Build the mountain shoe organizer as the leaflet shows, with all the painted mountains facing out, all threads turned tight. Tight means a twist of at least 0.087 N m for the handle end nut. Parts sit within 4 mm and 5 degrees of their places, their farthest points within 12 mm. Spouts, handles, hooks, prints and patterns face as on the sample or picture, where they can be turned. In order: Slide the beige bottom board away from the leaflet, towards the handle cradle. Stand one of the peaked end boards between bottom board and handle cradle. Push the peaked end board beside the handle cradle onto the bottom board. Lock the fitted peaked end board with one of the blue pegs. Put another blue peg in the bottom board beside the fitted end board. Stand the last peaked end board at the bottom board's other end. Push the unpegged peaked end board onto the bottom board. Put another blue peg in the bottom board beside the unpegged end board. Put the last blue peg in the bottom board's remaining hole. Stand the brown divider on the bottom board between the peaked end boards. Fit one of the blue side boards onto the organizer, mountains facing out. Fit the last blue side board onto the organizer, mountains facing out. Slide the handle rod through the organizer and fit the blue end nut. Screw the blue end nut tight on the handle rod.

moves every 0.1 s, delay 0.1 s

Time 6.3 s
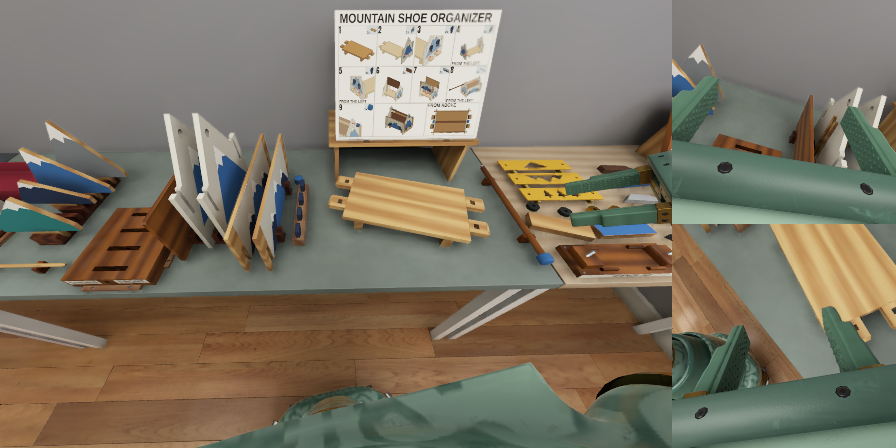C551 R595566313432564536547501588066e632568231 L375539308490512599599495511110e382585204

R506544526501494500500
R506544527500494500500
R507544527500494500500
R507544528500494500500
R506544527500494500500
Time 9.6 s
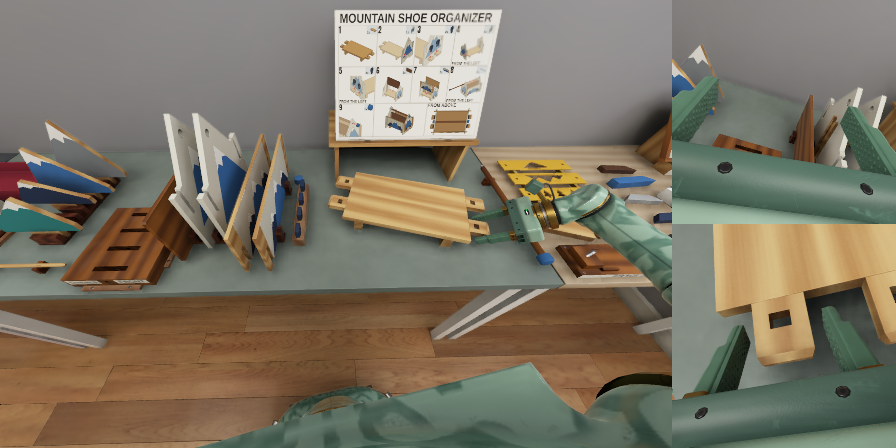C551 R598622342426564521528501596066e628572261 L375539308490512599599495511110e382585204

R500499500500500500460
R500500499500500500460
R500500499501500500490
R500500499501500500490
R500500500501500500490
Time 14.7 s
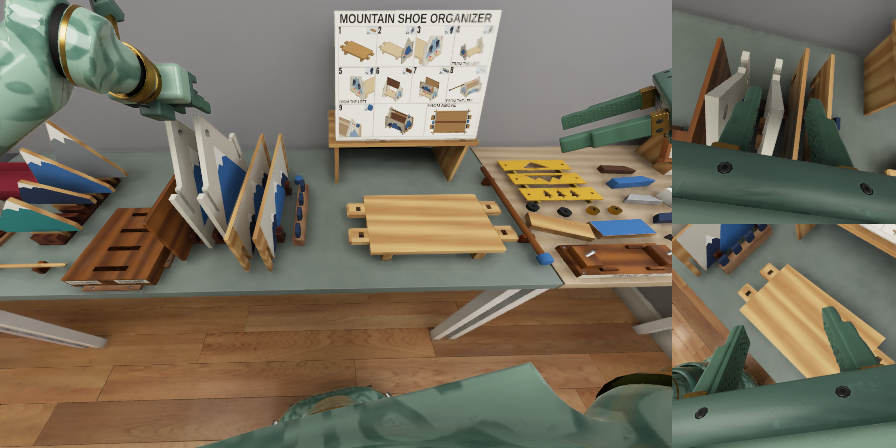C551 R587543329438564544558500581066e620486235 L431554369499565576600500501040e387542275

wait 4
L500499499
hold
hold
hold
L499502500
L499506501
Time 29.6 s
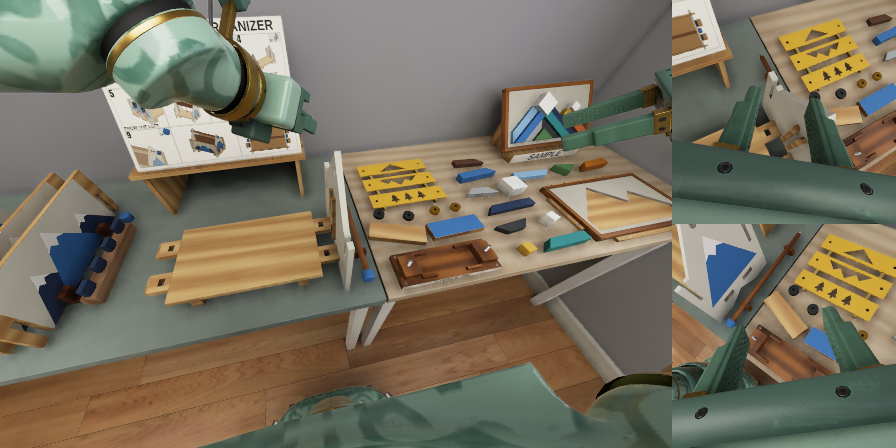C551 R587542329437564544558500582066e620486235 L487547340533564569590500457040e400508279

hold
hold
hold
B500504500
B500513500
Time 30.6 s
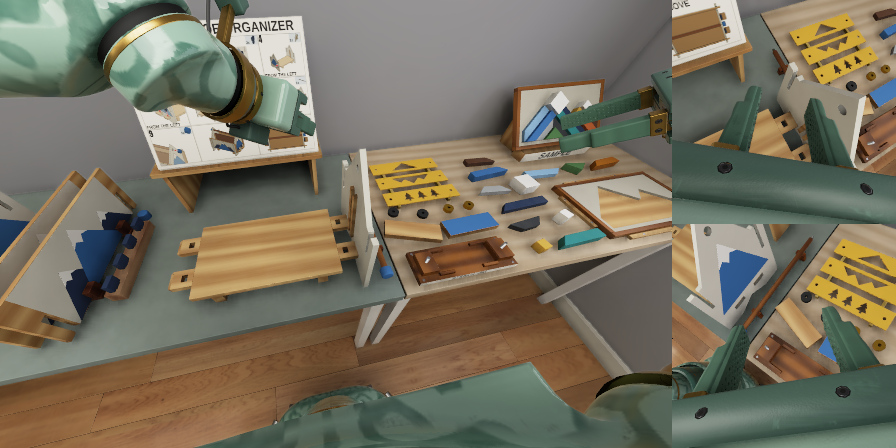C551 R587543329437564544558501582066e620487235 L486547341534564569590500456040e400509279

B500558501
B501559501
B501558501
B500556501
B500552501
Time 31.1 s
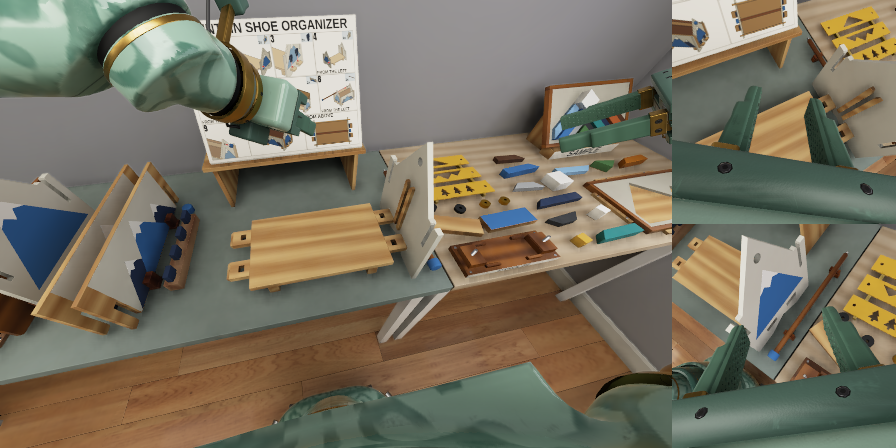C551 R587543329437564544558500582066e621487235 L486547341534564569590500456040e400509279

B500546500
B500538500
B500529501
B500520501
B500510500
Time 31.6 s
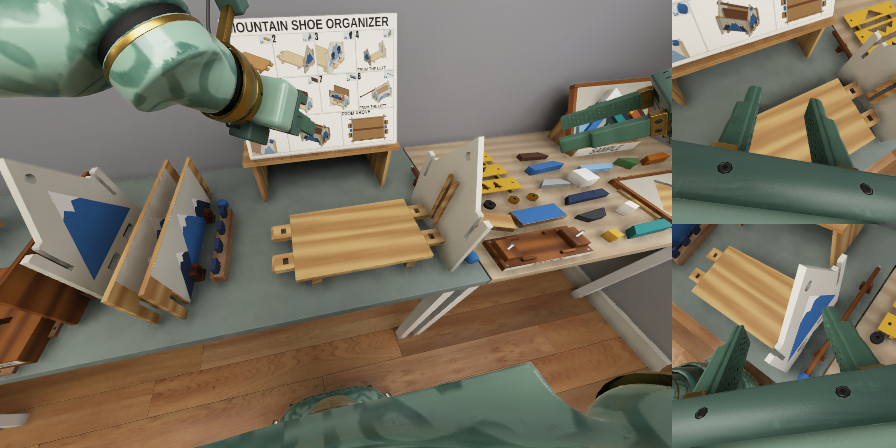C551 R587543329437564544558500582066e621487235 L487547341534564569590499456040e400509279

hold
hold
hold
hold
R500506500500498500510 L496517497500507500472
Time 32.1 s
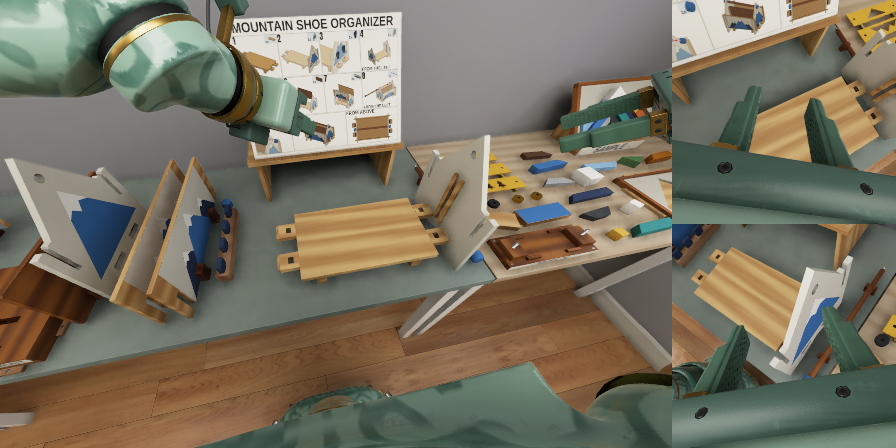C551 R587543329437564544558501582066e620487235 L486547341534564569590500456040e399509279

R503516501500496500500 L494534494500514500500
R505530504500492499500 L492542494500517499500
R506540505500488499500 L491542494500517499500
R508547505500487499500 L491542494500516500500e481528490
R509550505500487499500e515532531 L491542494500516500500e486522490
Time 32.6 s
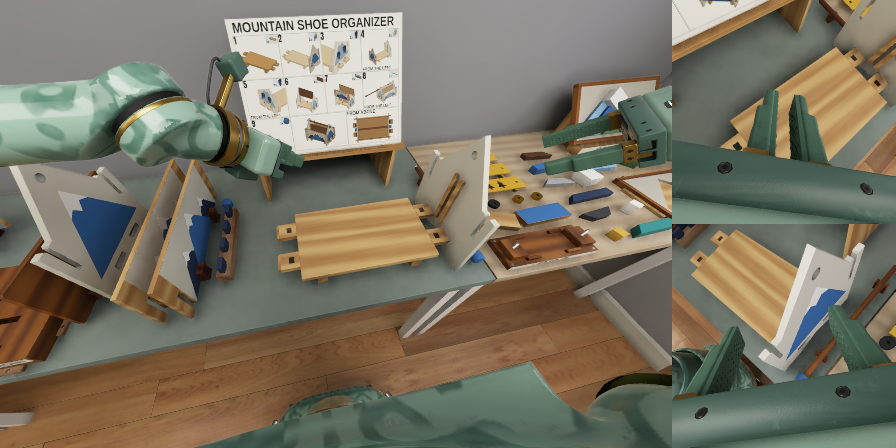C551 R589555330433565536547500588076e627495243 L483564338549564559577499436012e391523277

R509550505500486499500e512534532 L491542493500517500500e488520491
R508550505500486498500 L490542493500517500500e491519493
R506550505499485498500 L490542494500517500500e494518495
R503547504500485498500 L491540494500516499500e497519497
R499535503500488499500e506549513 L493531495501512499500
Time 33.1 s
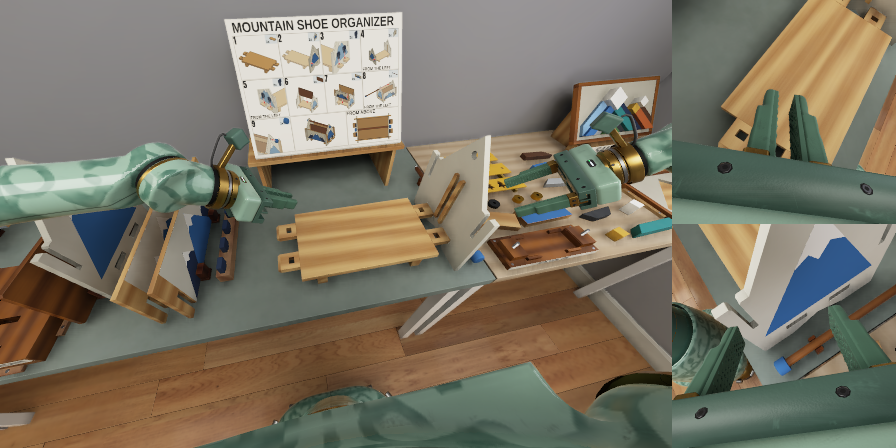C551 R593583334427566516521500598076e634516259 L478589334565564540553499415012e385535273

R494521502500491499500e506564498 L495520495501508500500
R495516503501495499500e502576494 L496515496500507500500
R494515506501496499500 L497514497500507500500
R494517505500495498500 L497515497500506500500
R487523508500491498500 L494522496500508500500
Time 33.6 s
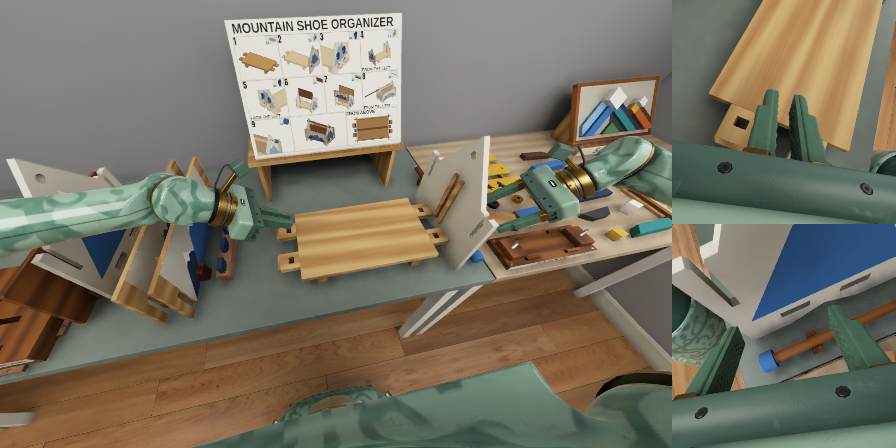C551 R592598335426567504506500600076e635550262 L475602333572564528538499407012e384545272

R481534512500487498500 L492530495500512500500
R480535513500487499500 L493529495500511500500
R485526510500490499500 L495520497501508500500
R492514504501494499500 L497510498501505501500
R497505500
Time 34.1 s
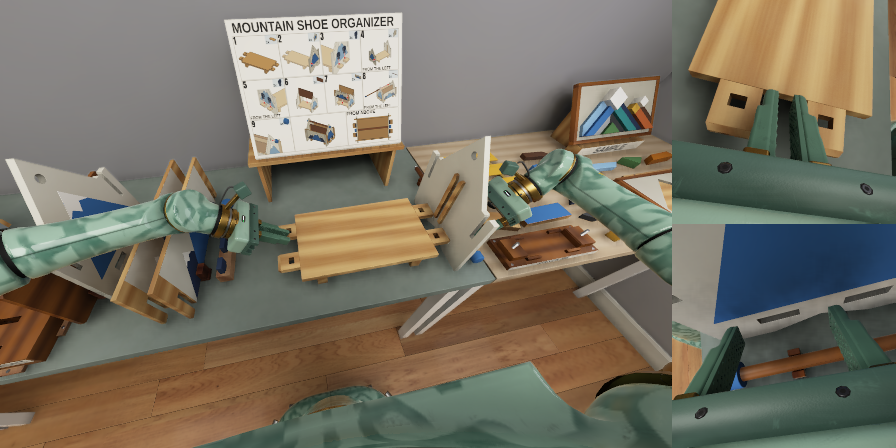C551 R584614341428568489486501599076e624567275 L472615330576564515521499402012e385556270

R500501499500500499500 L500500499500500500500
hold
hold
R500502500 L501502500
R499506500 L503507499
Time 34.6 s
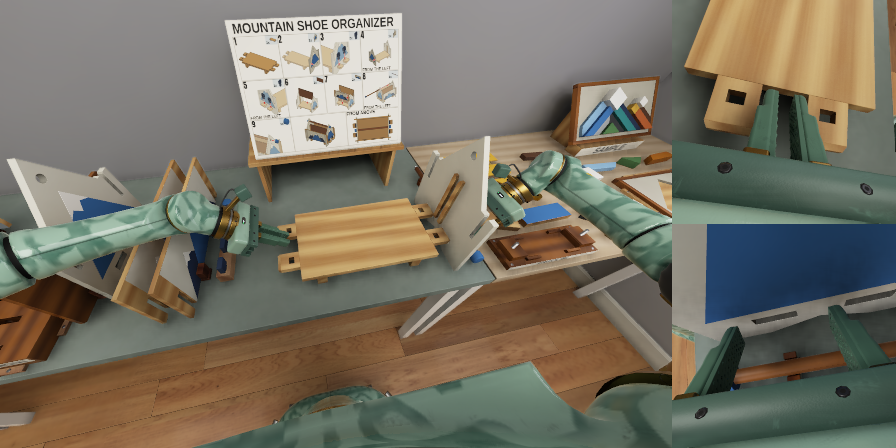C551 R583615341429569488484501599076e623568276 L471616330576564514519499402012e386557270

R498511500 L505513499
R497514499 L506517500
R496513499 L506516500
R494510499 L505511500501500501500
R492505498 L503506499
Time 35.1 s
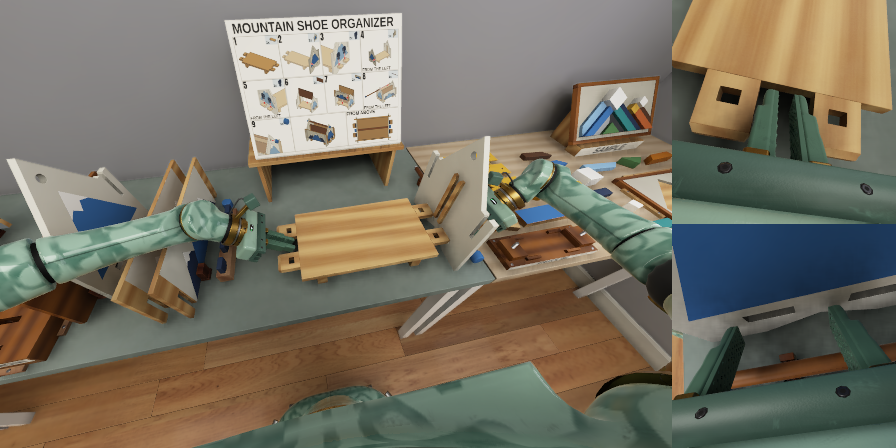C551 R581621341429569488484501599076e622570277 L474623330576564514519499402012e389561271

R491501498 L502501500
R491499498 L502499500
R490499497 L502499500
R490499497 L502500500
R488500497 L504499500
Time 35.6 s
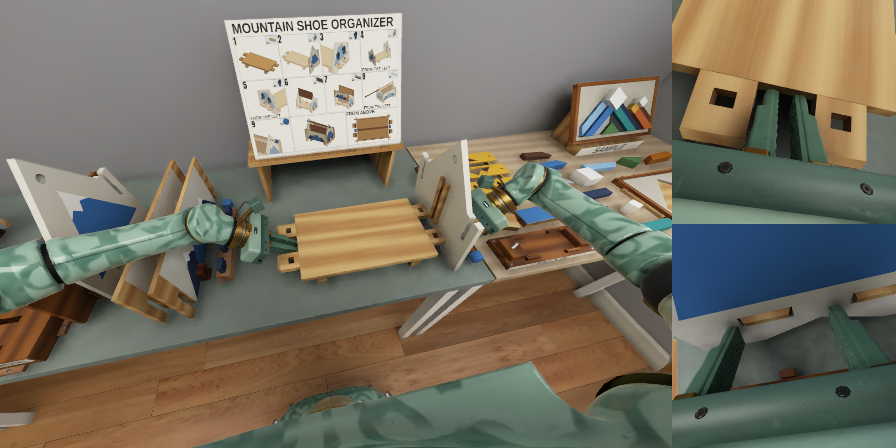C551 R578623341429570488484501599076e621572276 L475625330575565515519500402012e389562272

R487501497
R488501497 L507499500
R488502497
hold
hold
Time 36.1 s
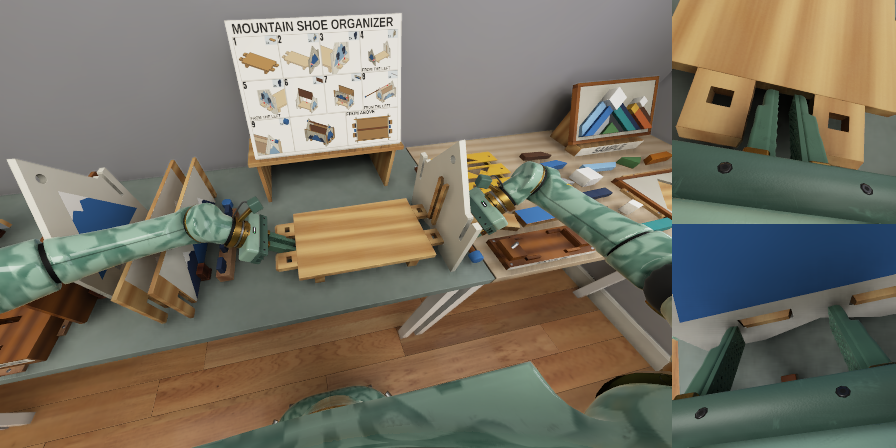C551 R576622341430571489485500599076e621572276 L474625330574566515519500402012e389561272

hold
R487502496 L509499500500500498500
R486502496
R482501496
R479501495
R477502494 L512498500
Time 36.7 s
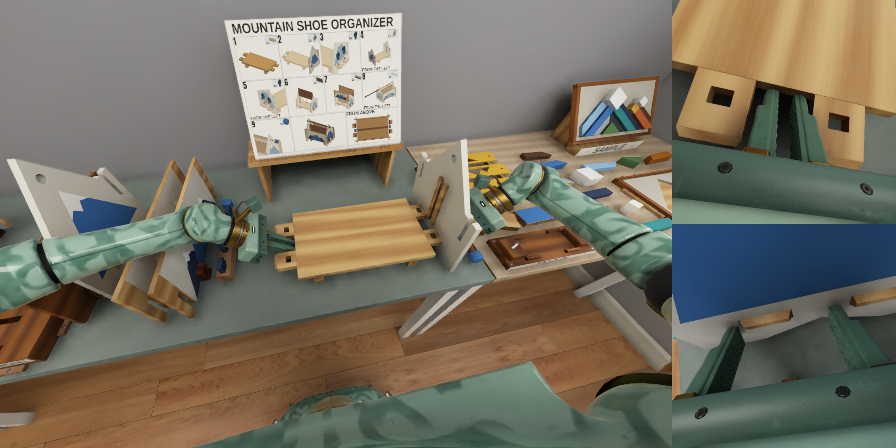C551 R575622340430571489485501599076e621572276 L473625330574566515520500402012e389561272

R479502495 L510499500
R482502495 L507499500
R483501495
R483501495500498501500
R483500495e496509500 L506499500
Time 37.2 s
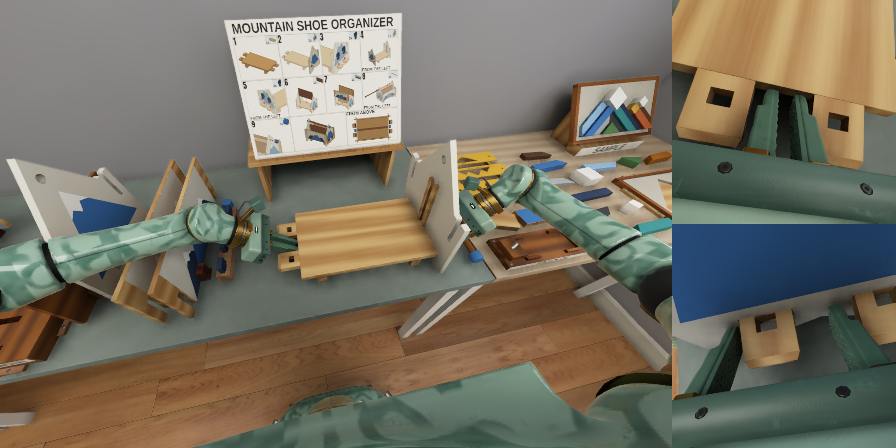C551 R569623339430570489485501599076e621574275 L475625330575565515519500402012e390562272

R483501495
R484502495
hold
hold
hold
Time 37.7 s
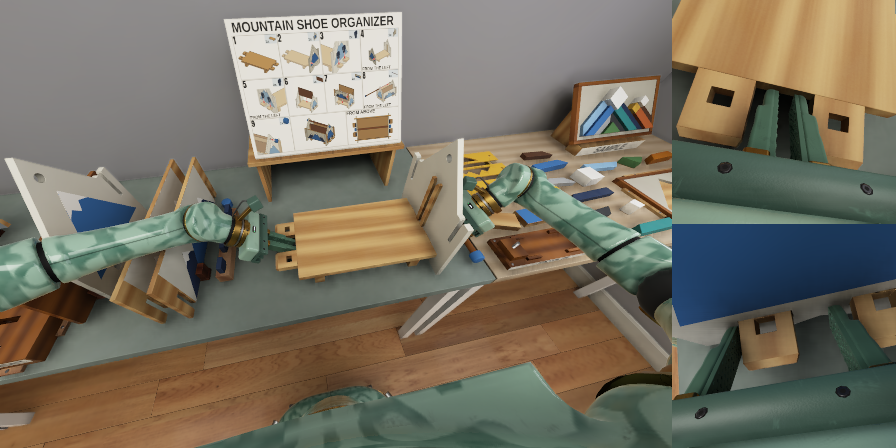C551 R567622339431572489485500599076e621574274 L474624330574566515520500402012e389561272

hold
R493500497499499503500 L505499500500501498500
R500499498499500503500 L498496500500502498500
R507490500 L491485500
R514478501 L484472498
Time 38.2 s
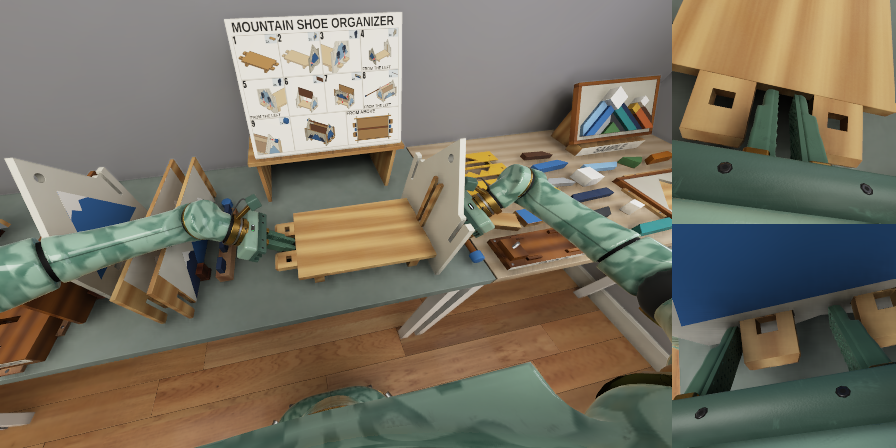C551 R568621338430570489485501599076e621574274 L473623330575565513518500402012e389561272

R514466499 L478466493500497500500e479476485
R512458496 L473466489500494500500e475475477
R511453492500501500500 L468467485500492499500e473477469
R510450489 L465468483500491499500
R510449487 L464469481499490500500
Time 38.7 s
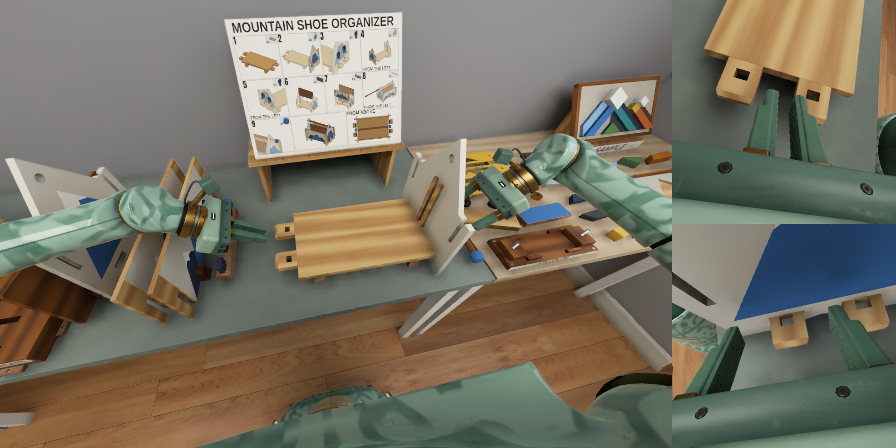C551 R575600336429570490486500599076e627564272 L459605326574564521528500404012e377550262

R511450487 L463469481499490500500
R511451487 L463469482500490500500
R510450487 L463469482500490500500
R509450487 L463469481499490500500
R507453488 L463469482500490500500
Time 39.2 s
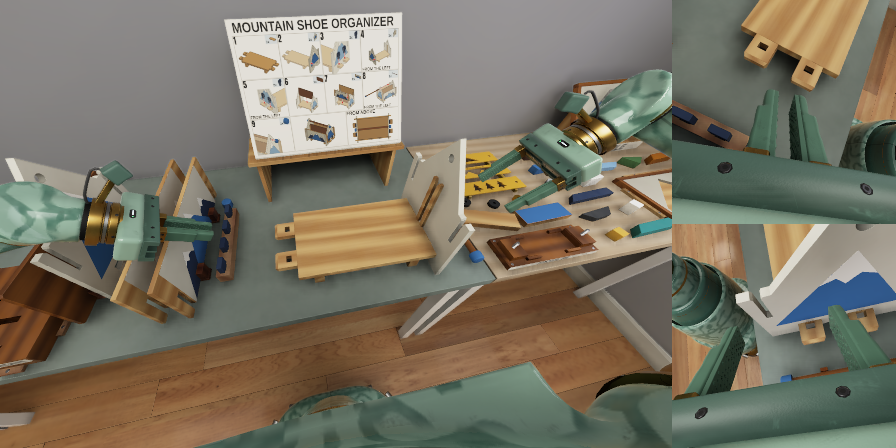C551 R580572329429570490486500599076e634547266 L438588316568564535546500411012e366540238

R499460489 L463469482500490500500
R488469490500499500500 L463469482500490500500
R473481491 L462469482500490500500
R461492492500500499500 L462469482499490500500
R453498493 L462469482499490500500
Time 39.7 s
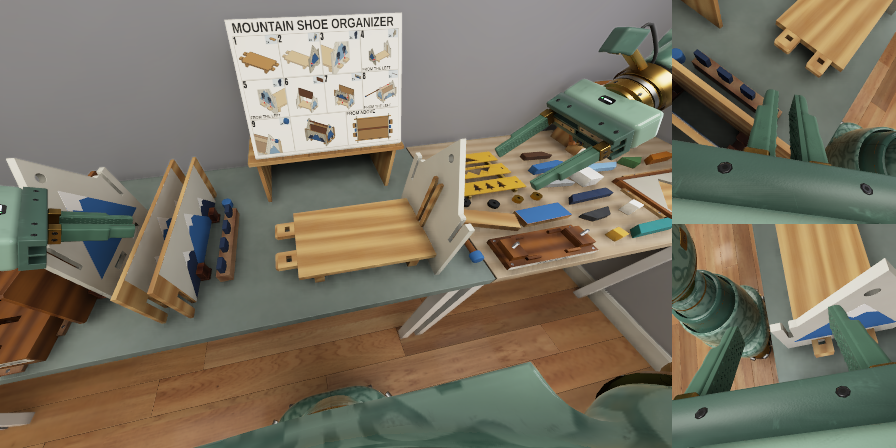C551 R573555324430570489485500599076e635543266 L417570306560564548563500422012e364537213

R449501494 L462469482500489501500
R448502494 L462469482500489501500e506505472
R448503493501500500500 L462468482500490500500e507505478
R447503493 L463470483500491500500e506503482
R447502493 L467473484499491500500e505501486
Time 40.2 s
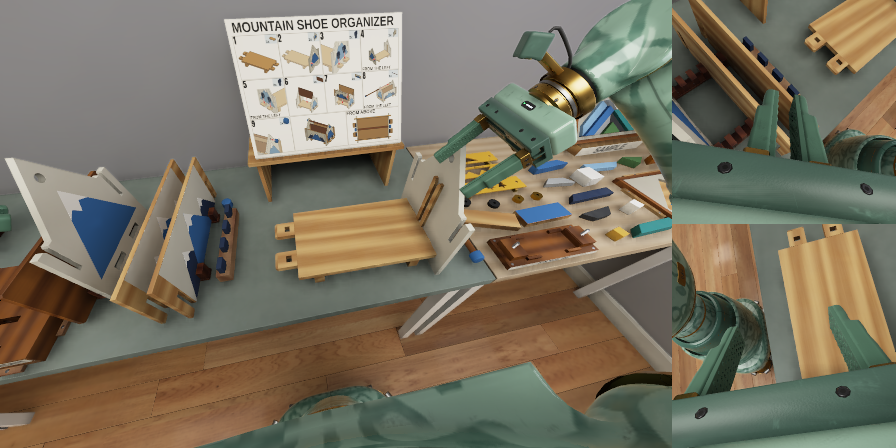C551 R545556320431572489485500599076e626556280 L397553297548564559577500437012e367538196

R448503494500500500500 L475479488499493500500e503501491
R448503494 L485487493500496500500e501502497
R448503494 L493494497
R448503493501500500500e458510527 L498498499500499500500
R448503493e455509526
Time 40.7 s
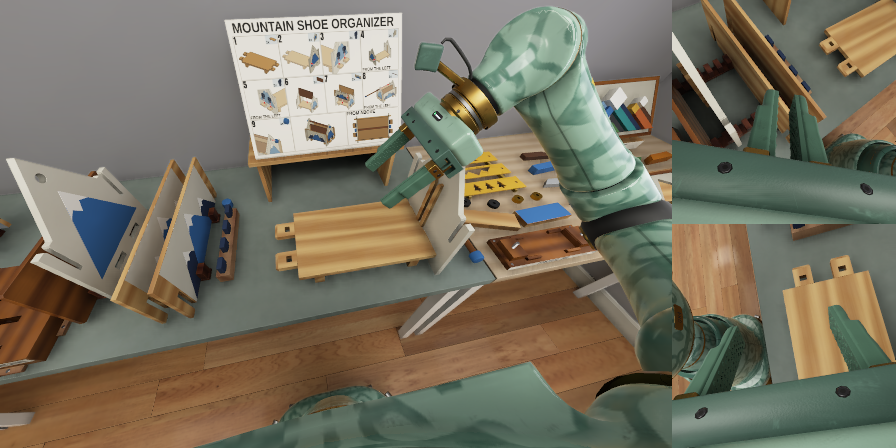C551 R516558318432572489485501599076e607563298 L387545292543564563583500444012e368539192

R447503493
R447503493500500500500
R448503493 L500499499
R448503494
R448504494e453500509
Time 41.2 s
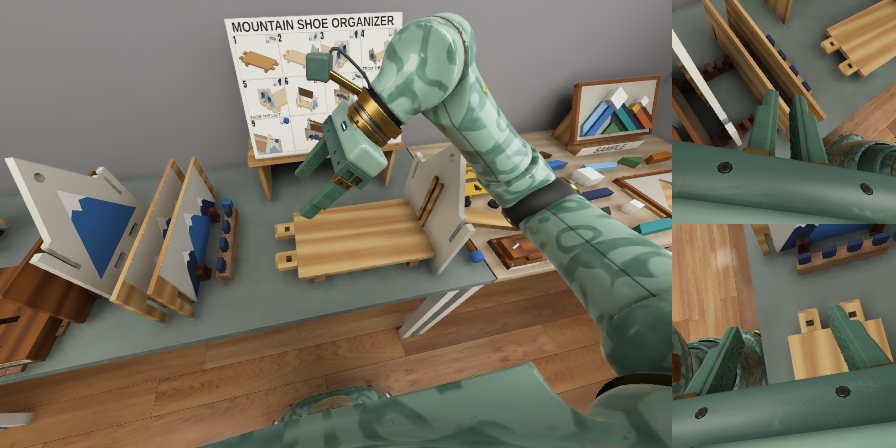C551 R487560314432573489485501599076e582564311 L387545292543565563583500444012e368539192

R450506494500500500500e454501505
R452510495e458502502
R458518498501500500500e466506498
R464528501e473512494
R470537503e480518491
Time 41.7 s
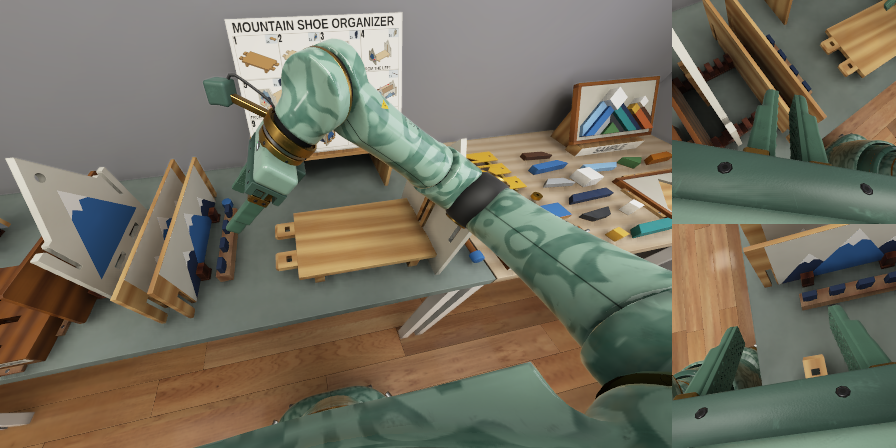C551 R461566313433574489484501599076e559565314 L387545292543565563583500444012e369539192

R475544505500500500500e485522489
R477547506500500499500e486522487
R477549506501500499500
R477549505
R478549505
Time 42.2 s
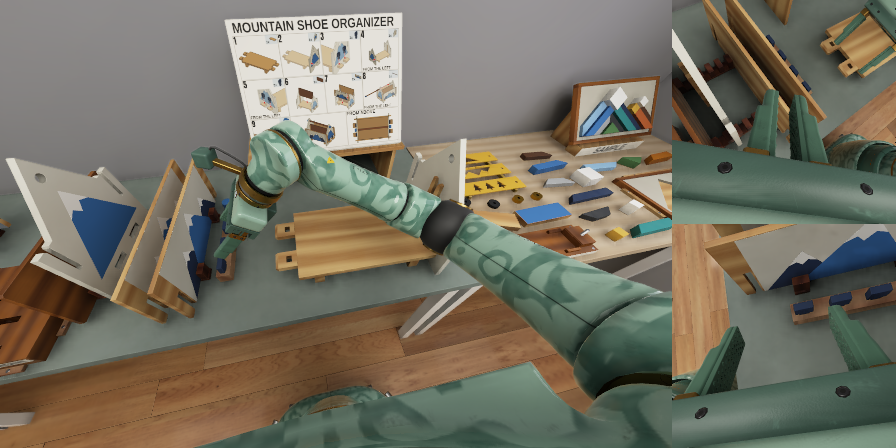C551 R447591315434575489484501599076e549575308 L387545292543565563583500444012e368539192

R479547506500500499500
R481544506
R486533504
R492522502
R497511501
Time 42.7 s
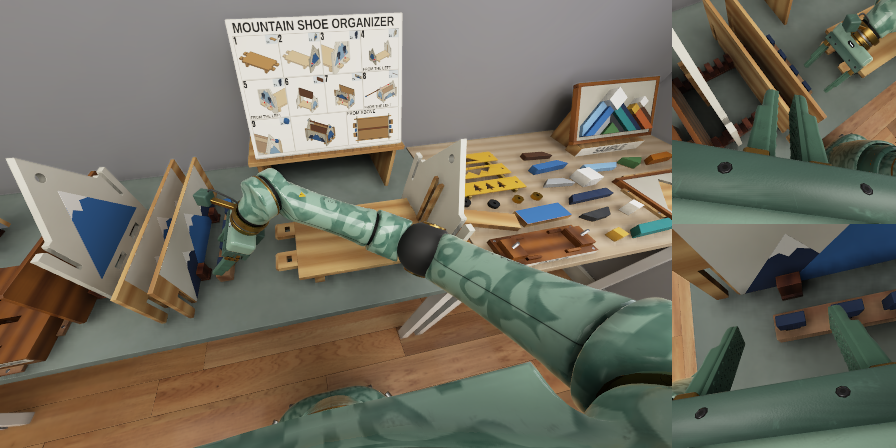C551 R437612318435575488483501599076e540582302 L387545292543565563583500444012e369539192

hold
hold
hold
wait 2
R501501500 L501500500
Re499504497
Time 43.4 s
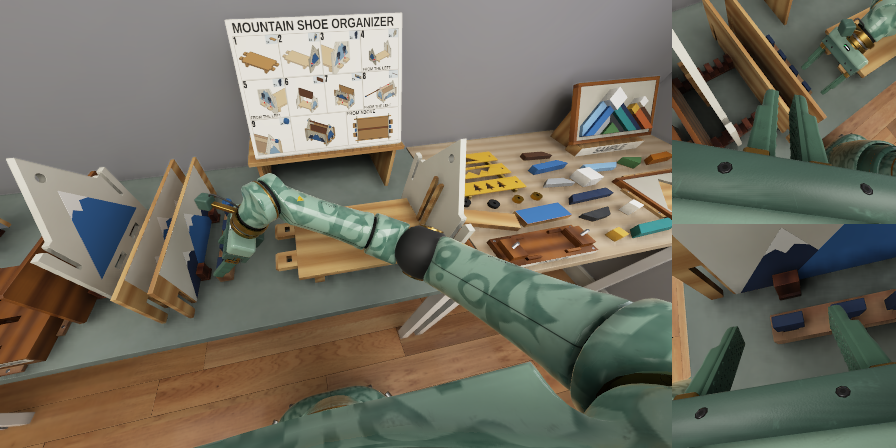C551 R436614318435575489484501599076e539583301 L387545292543564563583500444012e368539192

hold
hold
hold
R500499499500500500468
hold
R500500500
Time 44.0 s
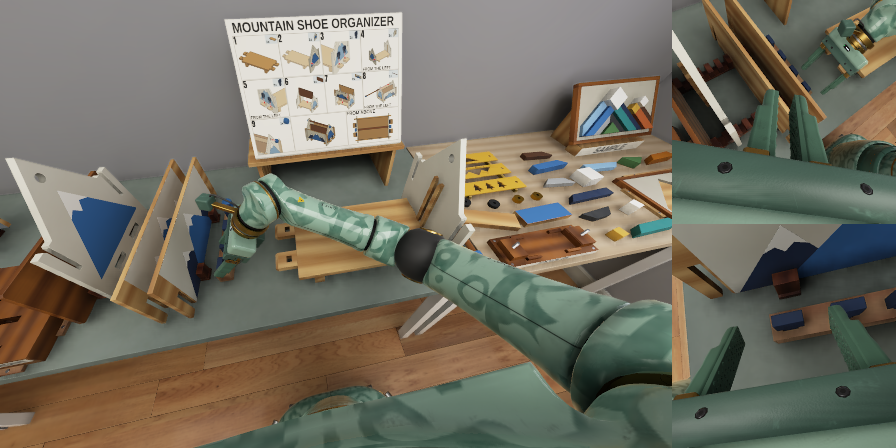C551 R436614318435575489484501599067e539583300 L387545292543564563583500444012e368539192

hold
R500502500
R499506499
R497511499
R495516500500500499500
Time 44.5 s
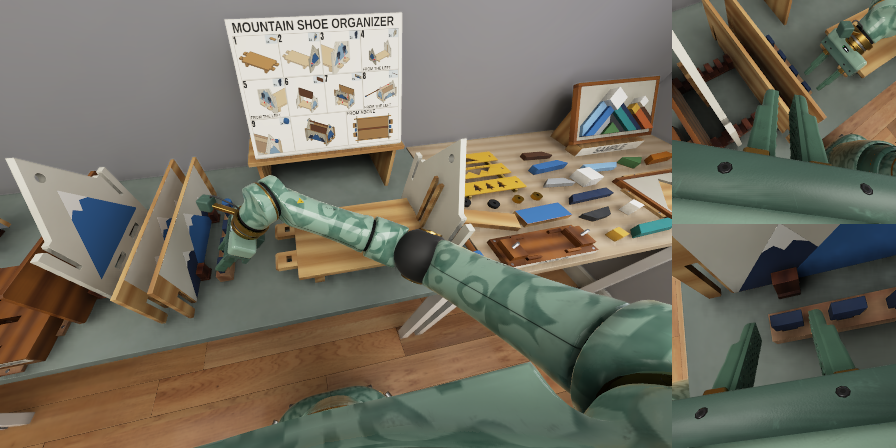C551 R436615318435575489484501599044e539584299 L387545292543564563583500444012e368539192

R496517500
R497513500
R498507500
hold
R500501500
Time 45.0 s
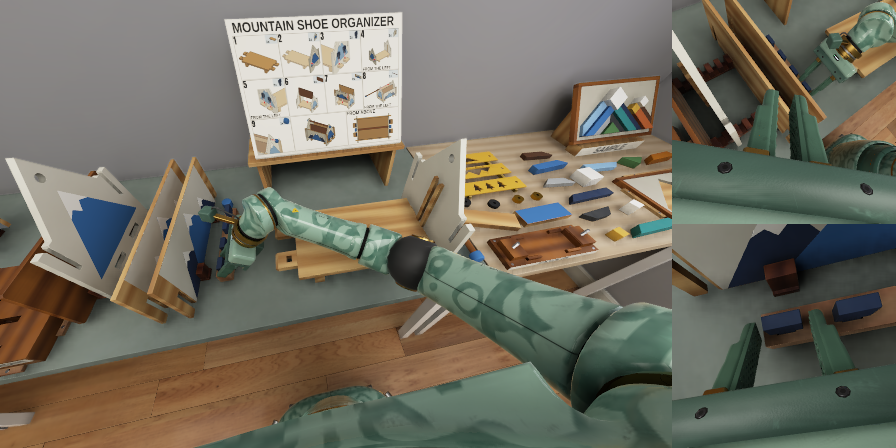C551 R434623318436576488484501599044e536585297 L387545292543564563583500444012e368539192

hold
hold
R501499500500500500460
R501499500500500500460
R500499500500500500460
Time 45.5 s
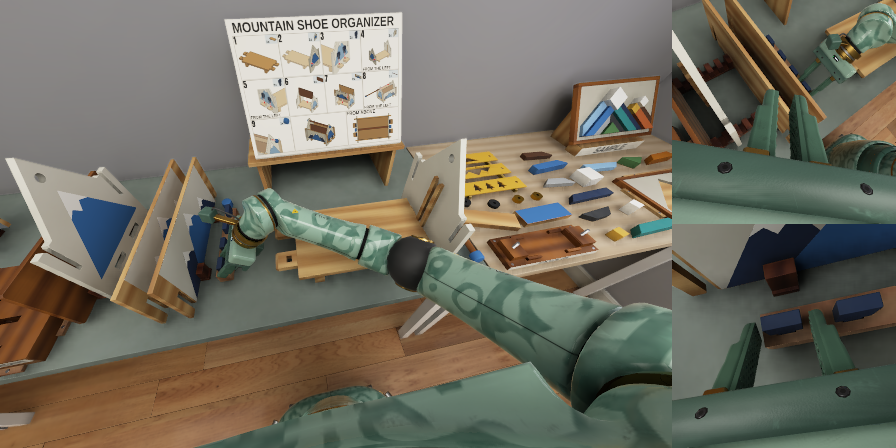C551 R434623318436576488484501599044e536585297 L387545292543564563583500444012e368539192

R500499499500500500490
R500499499500500500490
R501500500500500500490
hold
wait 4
R500491500
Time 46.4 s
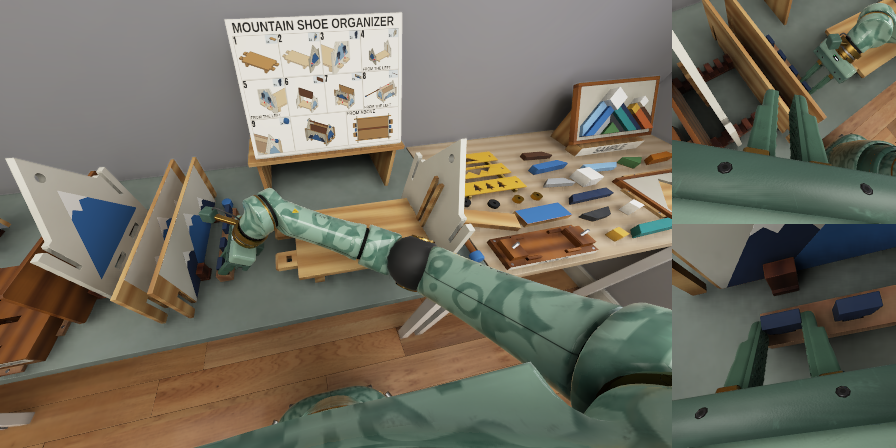C551 R434623318436576488484501599031e536585297 L387545292543564563583500444012e368539192

R500482500
R502474500
R506468502
R515463507
R523459512
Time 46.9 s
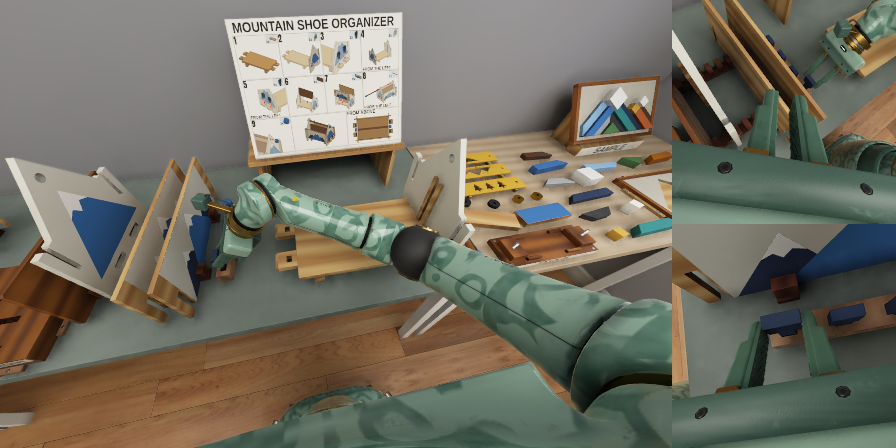C551 R435612319436576489484501599031e538581301 L387545292543564563583500444012e369539192

R526457514e519485516
R527457514
R527458513
R527457514500500500500
R527457514
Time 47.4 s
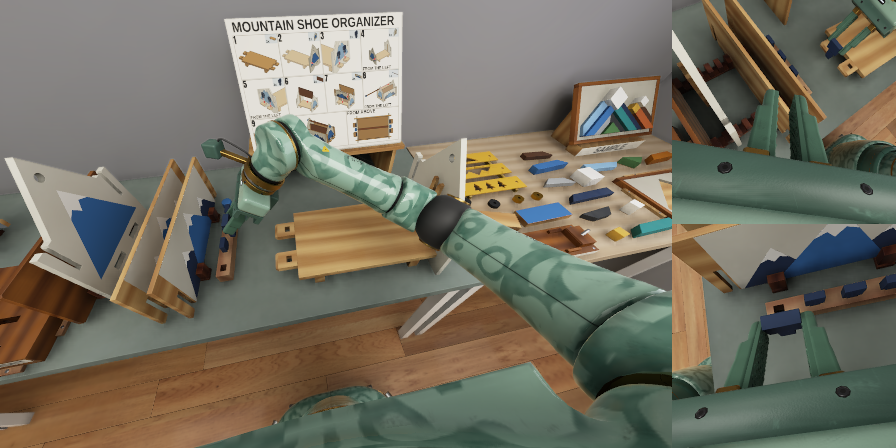C551 R449589326435576489484501599031e548572310 L387545292543564563583500444012e369539192

R527457514
R527457514
R527457514e514475508
R527457514
R527459514
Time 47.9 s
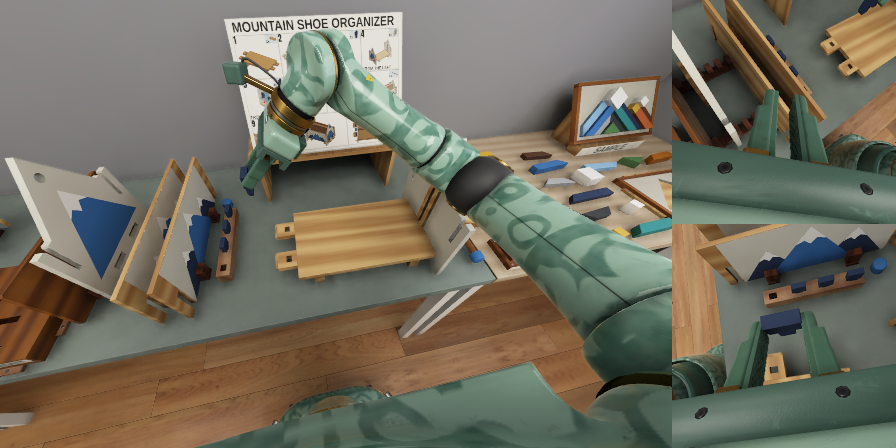C551 R464565333435575489484501599031e558558316 L387545292543564563583500444012e368539192

R530464514500500499500
R534470513
R540479512
R545487511e531496497
R549494511
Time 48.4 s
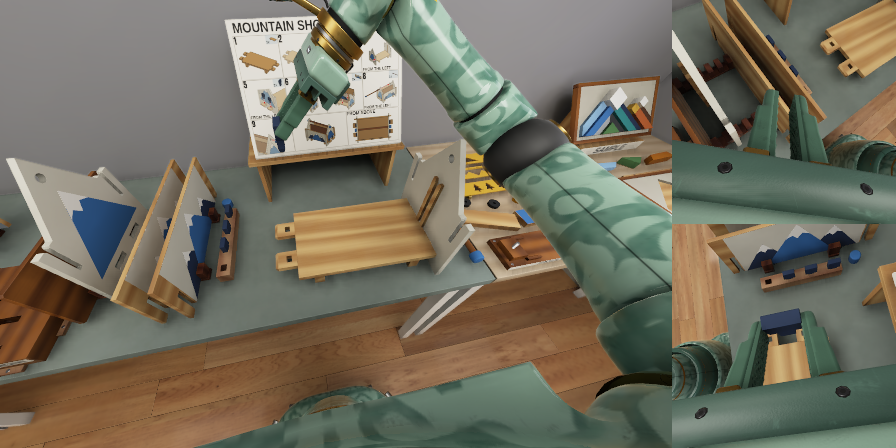C551 R483547341435576489484501599031e570546318 L387545292543564563583500444012e369539192

R550498511
R551498511
R551499511499501499500
R552499511
R552498510
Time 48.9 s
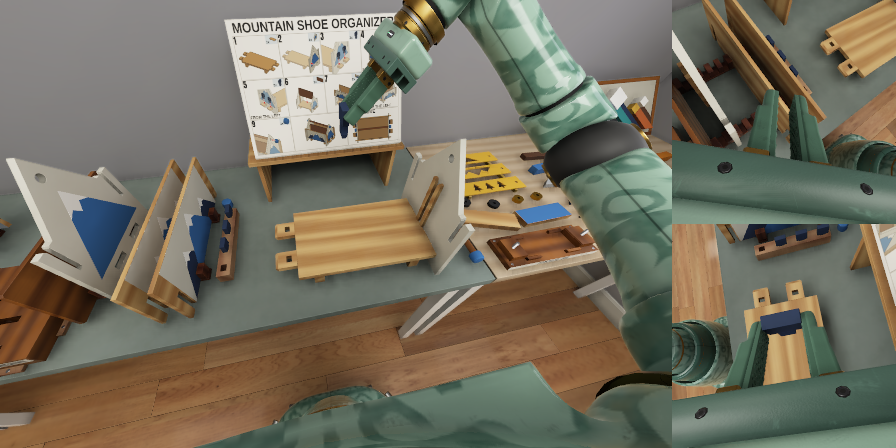C551 R510544346435575489485501599031e590545313 L387545292543564563583500444012e368539192

R551498510e527495487
R551498511
R551498511
R551498511
R551498511
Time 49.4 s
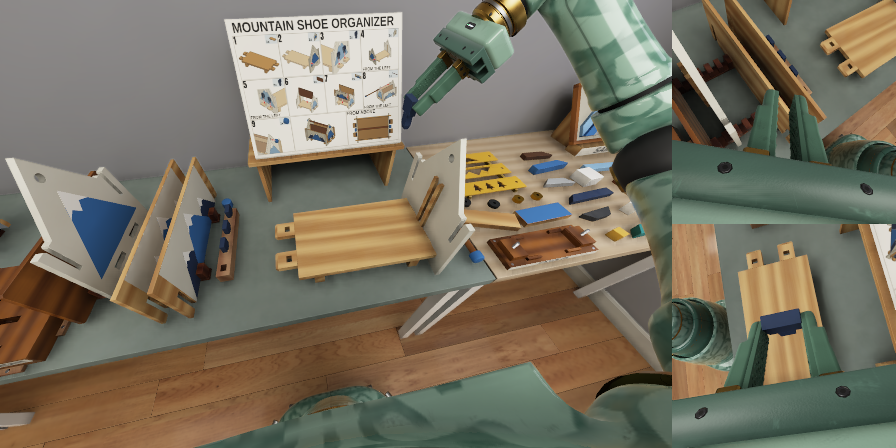C551 R539543352435575489485501599031e605541305 L387545292543564563583500444012e368539192

R551498511
R550499510
R548501510500500499500
R540508508
R529517506
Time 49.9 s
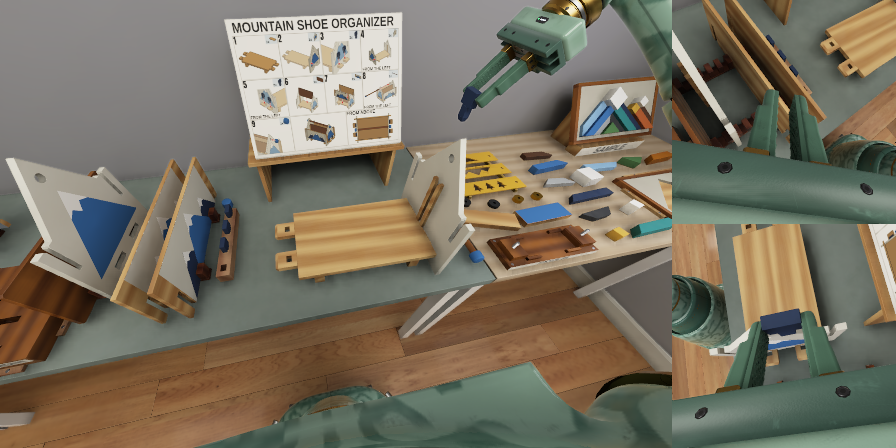C551 R567543357435575489485501599031e613533299 L387545292543564563583500444012e368539192

R515530504
R504541502
R497547500
R493550499
R491551499e502529494
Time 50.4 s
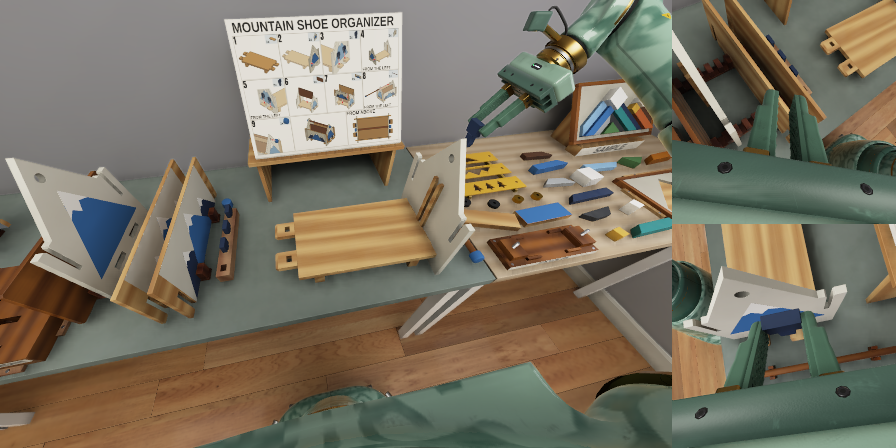C551 R575561359435576490485501599031e616540296 L387545292543565563583500444012e368539192

R492551499
R492551499
R492551499
R492549498
R493544499
